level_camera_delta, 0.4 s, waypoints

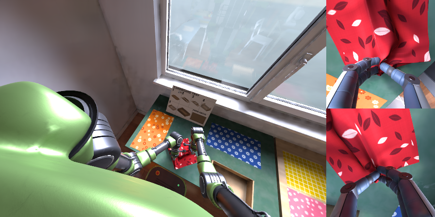R 240 975 242, -1 100 4, 3 -4 100, 0, tips 0 -11 143, 12 1 145, -12 0 145. L 85 976 198, -1 100 5, -3 5 -100, 0, tips 0 7 141, 12 -8 144, -12 -9 144. Base. Camera 1009, 0 83 56, 100 0 0

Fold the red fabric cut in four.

R500480499503500501500t500525486i500481489m500481489 L500481500503500500500t500481490i500517492m500518491 B500500500
